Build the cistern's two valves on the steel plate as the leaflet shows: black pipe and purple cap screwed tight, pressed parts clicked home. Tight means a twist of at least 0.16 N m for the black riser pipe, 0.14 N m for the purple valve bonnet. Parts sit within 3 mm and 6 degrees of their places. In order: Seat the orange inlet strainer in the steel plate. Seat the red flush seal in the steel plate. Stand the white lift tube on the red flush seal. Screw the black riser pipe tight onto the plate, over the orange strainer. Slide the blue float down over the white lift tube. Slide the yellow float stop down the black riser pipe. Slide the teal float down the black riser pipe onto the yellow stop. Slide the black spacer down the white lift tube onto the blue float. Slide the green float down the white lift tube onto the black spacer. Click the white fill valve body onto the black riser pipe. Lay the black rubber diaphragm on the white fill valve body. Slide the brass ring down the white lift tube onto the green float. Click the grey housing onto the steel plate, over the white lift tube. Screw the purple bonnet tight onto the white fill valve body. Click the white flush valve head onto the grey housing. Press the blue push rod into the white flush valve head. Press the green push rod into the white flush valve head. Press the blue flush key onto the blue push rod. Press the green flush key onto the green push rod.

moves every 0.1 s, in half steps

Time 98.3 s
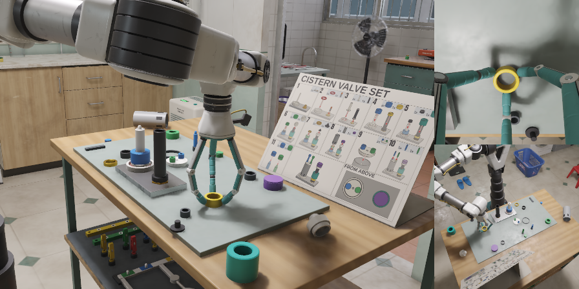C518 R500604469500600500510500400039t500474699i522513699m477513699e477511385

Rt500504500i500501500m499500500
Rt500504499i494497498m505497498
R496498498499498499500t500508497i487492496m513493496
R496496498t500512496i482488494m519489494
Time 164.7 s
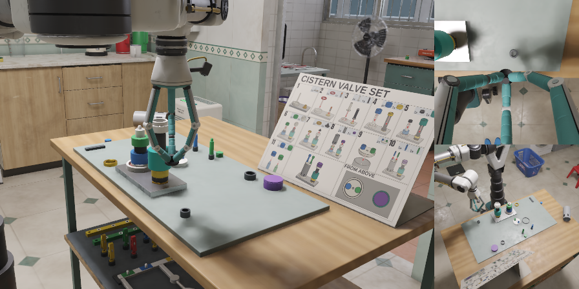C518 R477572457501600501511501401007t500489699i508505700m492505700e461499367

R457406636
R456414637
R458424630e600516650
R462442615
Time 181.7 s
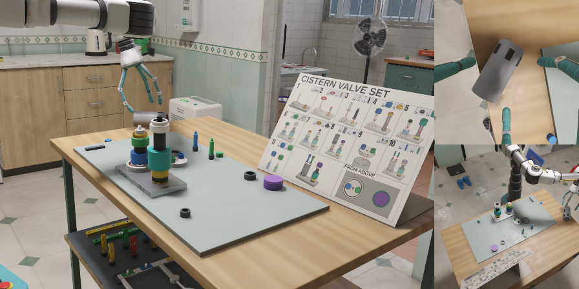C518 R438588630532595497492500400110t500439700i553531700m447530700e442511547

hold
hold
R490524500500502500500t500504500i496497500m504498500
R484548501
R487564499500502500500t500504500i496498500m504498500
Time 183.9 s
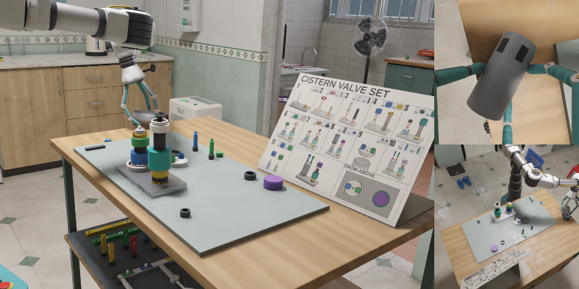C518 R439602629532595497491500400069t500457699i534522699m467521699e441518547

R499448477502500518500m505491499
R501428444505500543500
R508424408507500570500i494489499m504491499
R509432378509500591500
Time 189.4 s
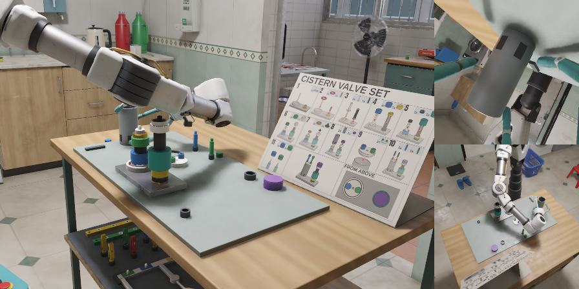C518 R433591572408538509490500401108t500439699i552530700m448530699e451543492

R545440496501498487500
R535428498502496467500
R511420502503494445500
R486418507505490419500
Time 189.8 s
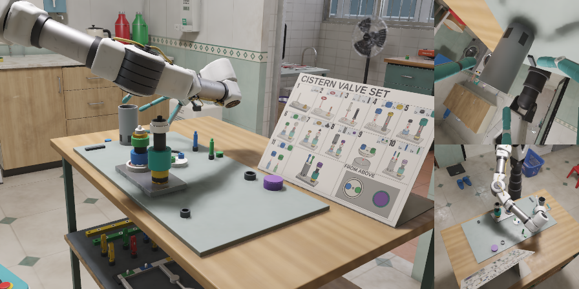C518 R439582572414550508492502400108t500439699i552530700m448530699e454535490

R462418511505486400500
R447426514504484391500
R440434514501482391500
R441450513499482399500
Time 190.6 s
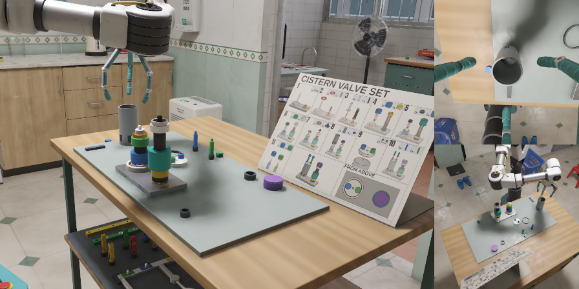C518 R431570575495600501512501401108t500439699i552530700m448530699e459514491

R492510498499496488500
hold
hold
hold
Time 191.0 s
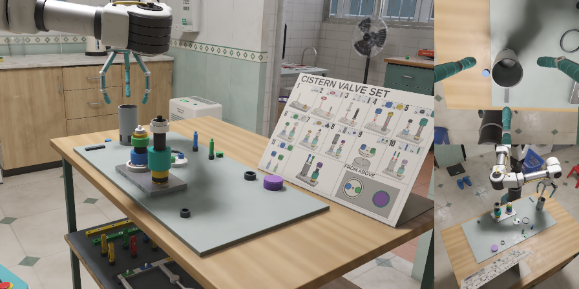C518 R431572575501600500513500401108t500439699i552530700m448530699e459514493

R496508501t500503500i498499500m503499500
R497520499498502501500t500506500i496498500m504497500
R497528499t500506500i496498500m504497500
R498530501t500506500i496498500m504497500
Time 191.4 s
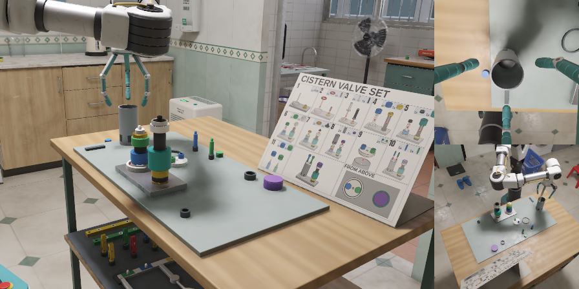C518 R431574575500600500513500401099t500445699i549529700m452528699e459515492

R498526501t500505500i496497500m505498500
R498524501t500505500i496497500m505498500
R498520501t500505500i496497500m504498500
R497516499t500505500i496498500m504497500
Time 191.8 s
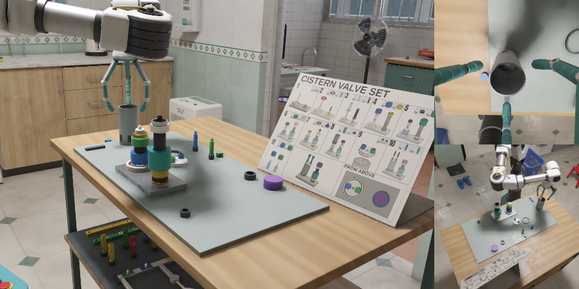C518 R431579575500600500513500401087t500452699i544525700m457525699e459517492

R497512499t500505500i496498500m504497500
R497508499t500505500i496498500m504497500
Rt500505500i496498500m504498500
Rt500505500i496498500m504498500
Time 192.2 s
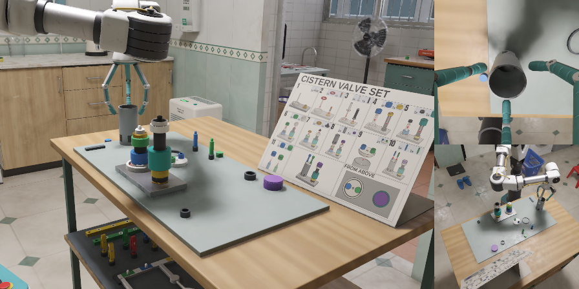C518 R431581575500600499513500401074t500459699i539523700m462522699e459518492

Rt500505500i496497500m504498500
Rt500505500i496497500m504498500
Rt500505500i495497500m504498500
Rt500505500i495498500m504498500
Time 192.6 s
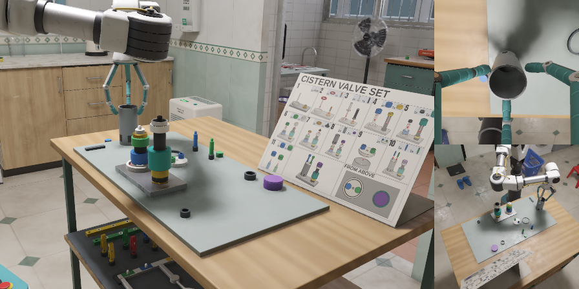C518 R431581575500600500513500401062t500465699i534519700m467519700e459518492

Rt500505500i495498500m504497500
Rt500499500i495497500m504497500
Rt500502499i496497499m503498499
Rt500510498i489493497m511494497
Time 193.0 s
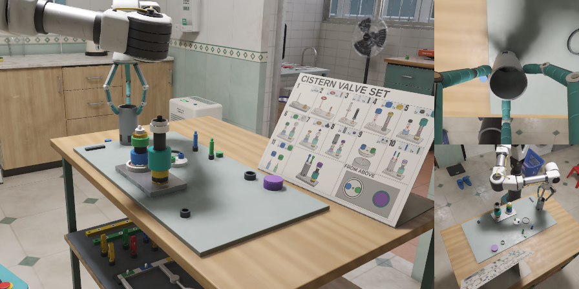C518 R431581575500600500513500401057t500466699i531518700m469517700e459518492

Rt500517496i482490495m519491495
R497496499t500518496i479488494m521489495
R497492499i479487494
R497488499m520488494
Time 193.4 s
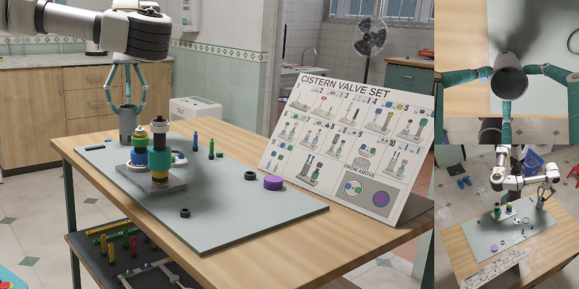C518 R431581575500600500513500401054t500469699i530518700m471517699e459518492

R497478499
R498466497
R502442482
R510412457
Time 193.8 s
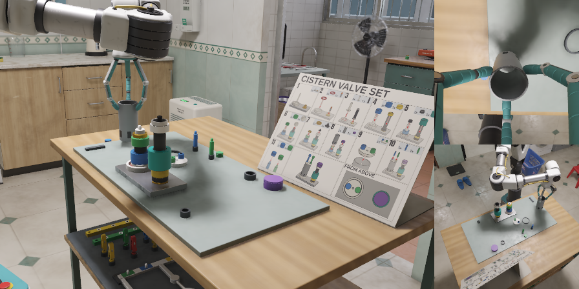C518 R431576575500600500513500401054t500469699i530518700m471517699e459516492

R520394426
R529392396
R537406373500500500500
R540420359
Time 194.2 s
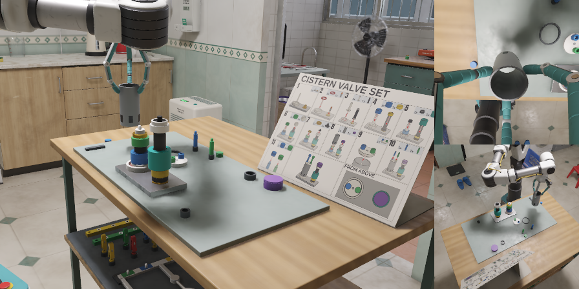C518 R436560561500600500512500401054t500469699i530518700m471517699e458509478

R543430353i479486494
R542434351498502501500
R542438351
R542442351
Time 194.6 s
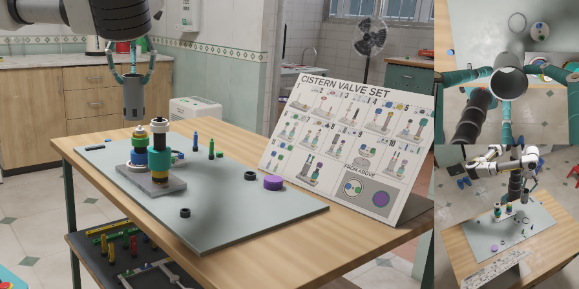C518 R444549537500600501512501401054t500469699i530518700m471517699e451503452

R538452360
R535470373499502498500
R526498403e427482402
R516530438
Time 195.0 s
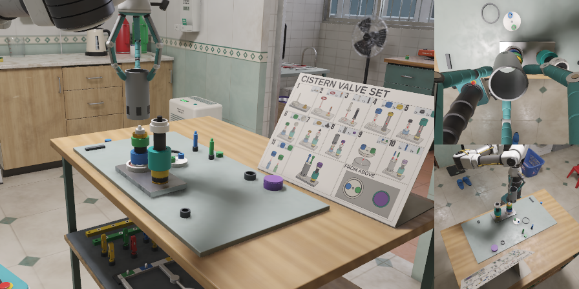C518 R450544515500600501511501401054t500469699i530518700m471517699e438498431

R506548469
R500548490498500501500
R498534497
R497516499
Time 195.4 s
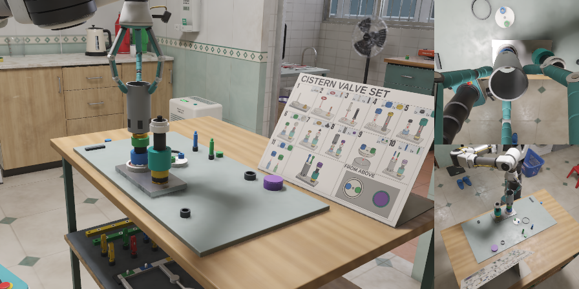C518 R451552511500600500511500401054t500469699i530518700m471517699e434497427

hold
Ri479485494
hold
hold
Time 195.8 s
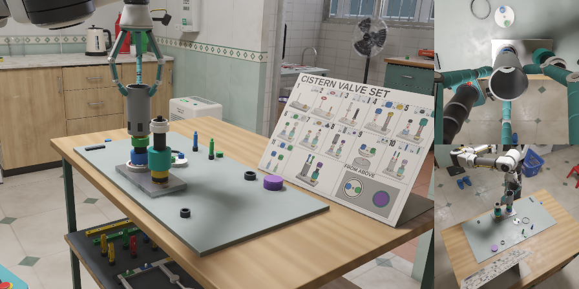C518 R451553511500600500511500401054t500469699i531518700m471517699e434497426

R498500504499500498500
R497504507496500498500
R497516507
R496528505
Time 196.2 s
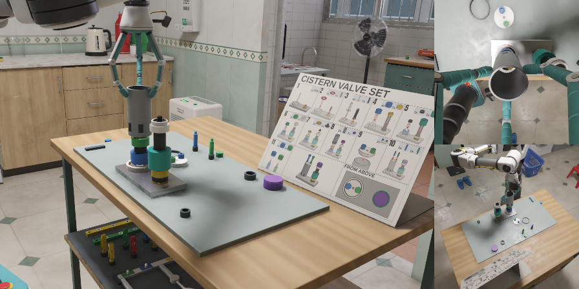C518 R451554512500600498511498401054t500469699i531518700m471517699e435498428

R497538502
R496542501
R497540499
R497536499
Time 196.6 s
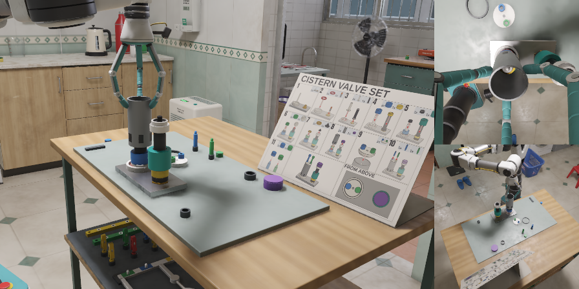C518 R451561512500600498511498401054t500469699i531518700m471517699e435497427

R497522499
hold
hold
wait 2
R497498499
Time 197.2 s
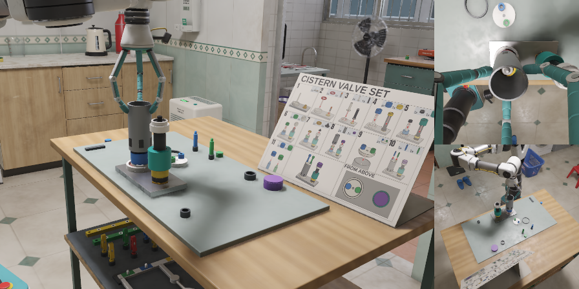C518 R451564512500600498511498401054t500469699i531518700m471517699e434497427

R497502499
R497506499
R497510499
R496512501
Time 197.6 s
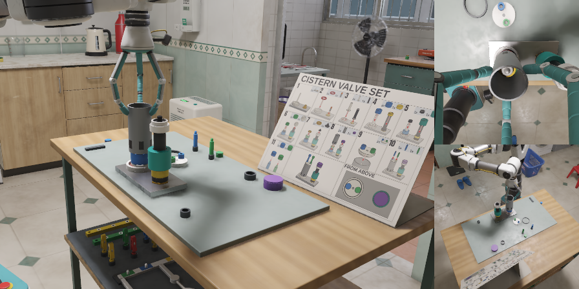C518 R451565512500600498511498401054t500469699i531518700m471517699e434497427

R496512501
R496512501
R497512499m519487495
R497512499
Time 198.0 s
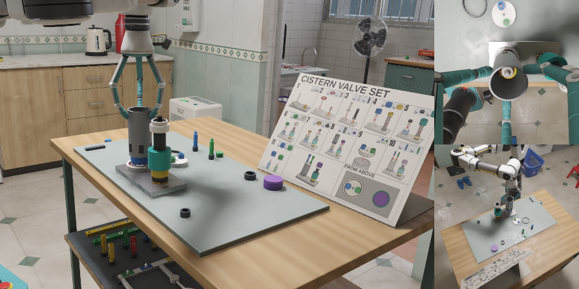C518 R451568512500600498511498401054t500469699i530518700m471517699e434497426

R497512499
R496510501
R496510501
R496512501
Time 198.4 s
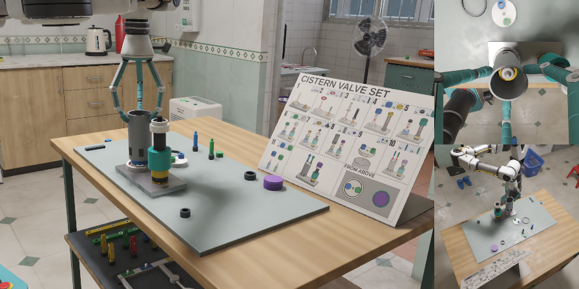C518 R451570512500600498511498401054t500469699i530518700m471517699e434497426

R497512499
R497512499
R497512499
R497512499
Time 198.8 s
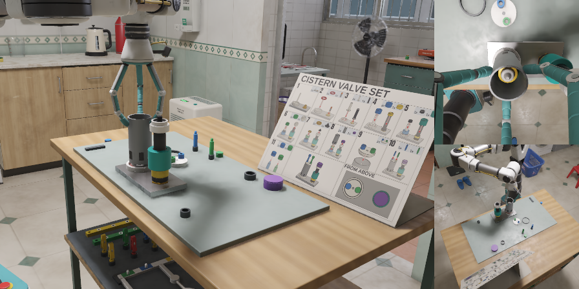C518 R451572512500600498511498401054t500469699i530518700m471517699e434497426

R497512499
R496510501
R496510501
R497512502
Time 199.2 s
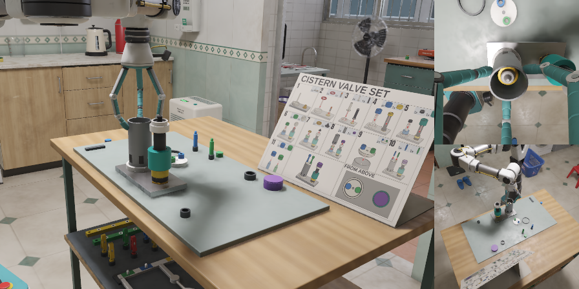C518 R451575512500600498511498401054t500469699i530518700m471517699e434497426

R498512501
R497510499
hold
R497496499
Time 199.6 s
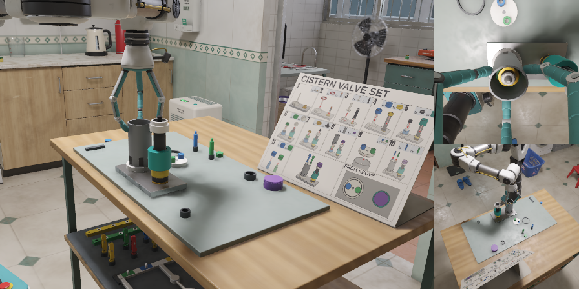C518 R451576512500600498511498401054t500469699i530518699m471517699e434497427

hold
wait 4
R497500499t500522495i472481490m527484492
R497502499t500532490i460474483m539477485
R497508499i459474482
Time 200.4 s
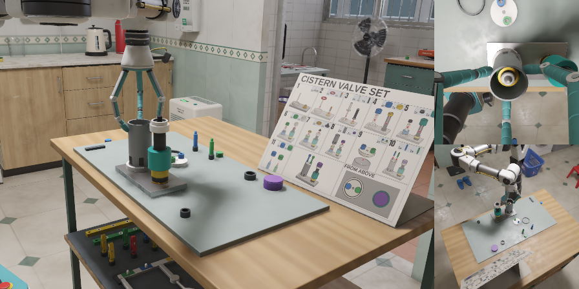C518 R451576512500600498511498401053t500469699i530517699m471516699e434497426

R497510499t500532490m539477485
R497514499
R497518499
R497522499
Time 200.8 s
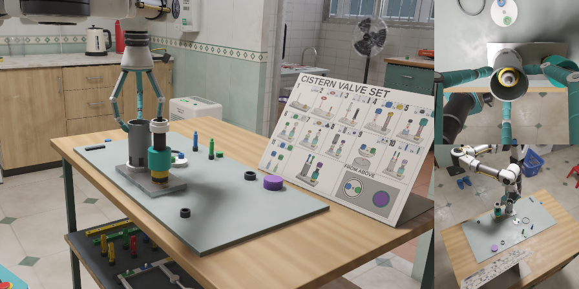C518 R451576512501600498511498401053t500470698i530518699m471517698e434497427

R499526498t500532490i459476484m540477484
R499528498
R499532498
R500500500500500500500
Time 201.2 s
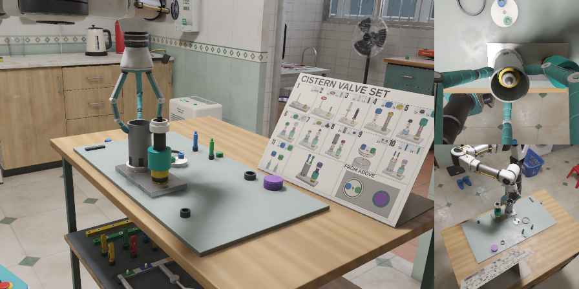C518 R451577512501600499511499401053t500471698i530519698m472518698e434497427

hold
hold
hold
hold
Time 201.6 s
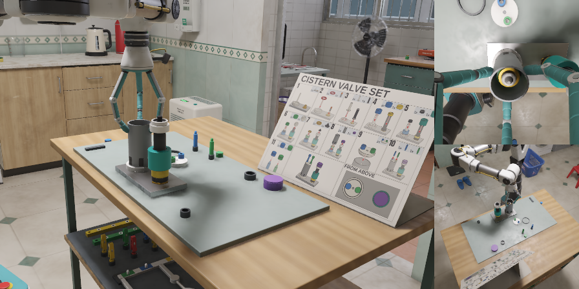C518 R451576512501600499511498401053t500471698i530519699m472517698e434497426

hold
R499496498
R499492498
R499492498
R499492498
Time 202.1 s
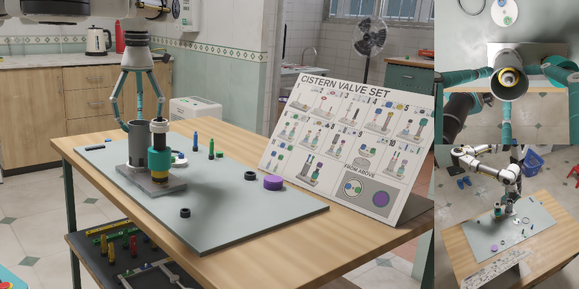C518 R451576512501600498511498401053t500470698i530519699m471517698e434497426

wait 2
Rt500516496i479487494m521488494
R499494498t500501500i500500501m500500501
Rt500499500i501501500m499500500
R498494501t500499500i501501500m499501500
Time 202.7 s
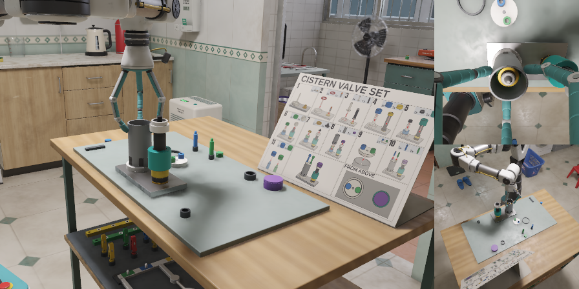C518 R451576512501600499511498401057t500468699i531519699m469518699e434497426

R498492501t500499499i501501499m499501499
R498488501498500501500t500499500i502501500m499501500
R497470499t500490500i507503500m493504500
R497450499t500490501i505502500
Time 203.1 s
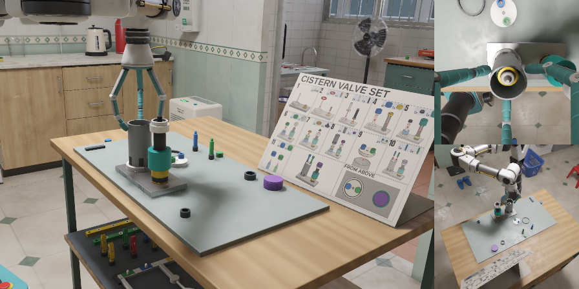C518 R451574512500600498511498401065t500463698i534521699m466520699e434497426

R502426499500498500500i503501500m496502500
R512412497500494500500
R540422492500482500500
R575442486500468500500
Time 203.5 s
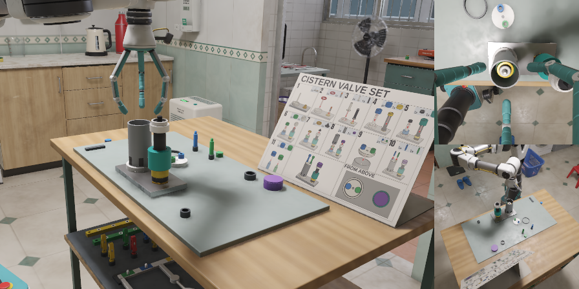C518 R454562512500600498514498401074t500456699i537522699m462522699e434496427

R611474478500454500500
R636498473500444500500
R651518470500440500500
R656530469500436500500
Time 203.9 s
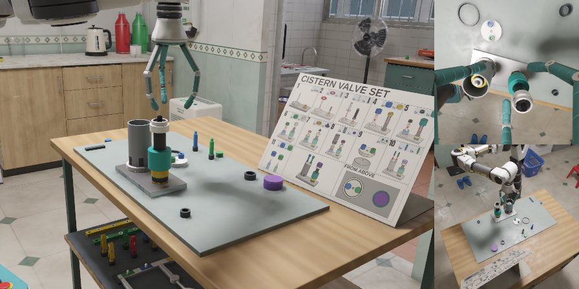C518 R474560508500600499541499409074t500456699i537522699m462522699e436497429

R656536469499436498500
R655540468501436497500
R655542468501436497500
R655548468501436497500
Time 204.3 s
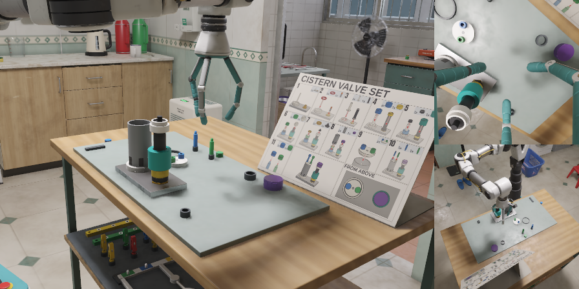C518 R500567503499600499570500429074t500456699i537522699m462522699e442500436

R651556470501438497500
R645566472501440497500
R632580473501444497500e546536589
R617592476499450496500
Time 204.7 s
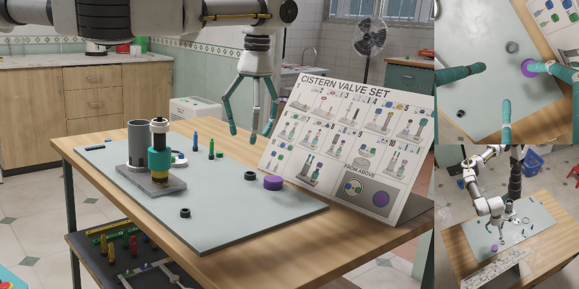C518 R524577498499600500590501456074t500456699i537522699m462522699e449506448

R587594482499462496500
R559588487499474496500
R530570491
R512550497
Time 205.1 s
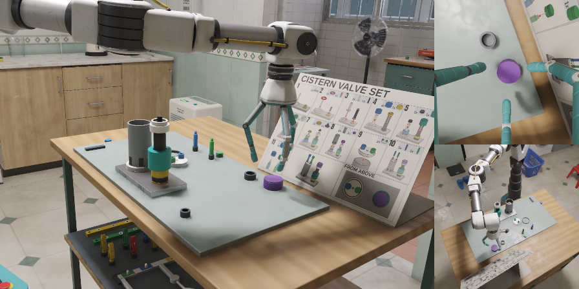C518 R536592496499600500596501473074t500456699i537522699m462522699e454511459

R502526499
R498510501501498497500
hold
R496498501
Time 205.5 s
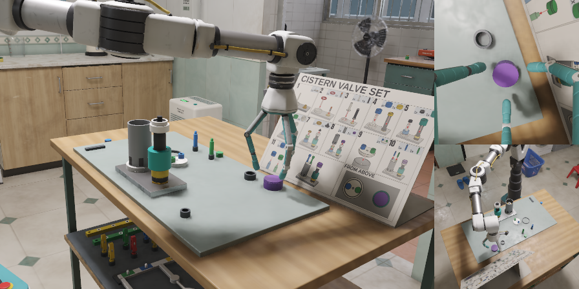C518 R537596496500600500597500474074t500456699i537522699m462522699e454512460

hold
hold
R496510498t500505500i496497500m504498500
R496524498
R495532496498500501500t500505500i496498500m504498500
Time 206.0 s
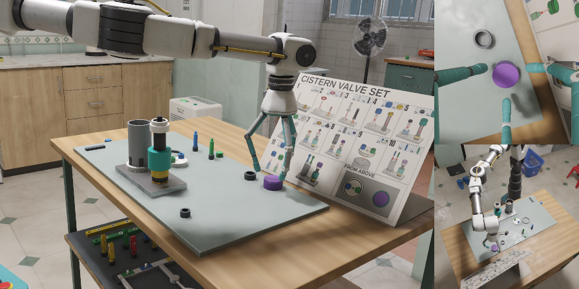C518 R537597496501600500597499474067t500460699i534520699m465520699e454513460

R494532499t500504500i496498500m504498500
R494524499t500504500i496498500m504498500
R494516499t500504500i496498500m504498500
R496508498t500504500i496498500m504498500
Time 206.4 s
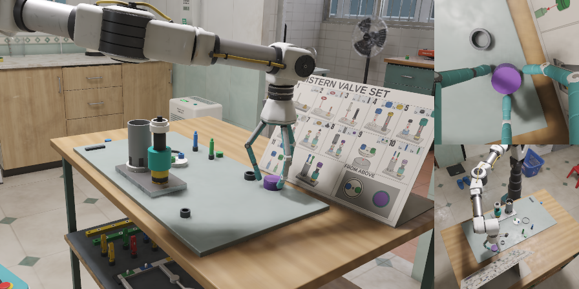C518 R537603495500600499597500474057t500466699i530517699m470518699e454515461

Rt500504500i496498500m504498500
Rt500504500i496498500m504498500
Rt500504500i496498500m504497500
Rt500504500i497498500m503497500
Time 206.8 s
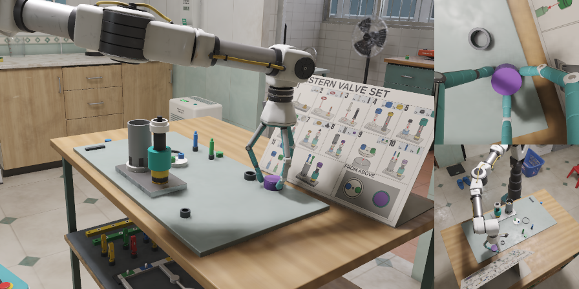C518 R537603495500600499597500474046t500471699i525515699m474515699e454515462

Rt500499500i496498500m499500500
Rt500505499i493496499m507496499
Rt500512497i486492496m515492496
R494494499t500518495i481488493m522488493
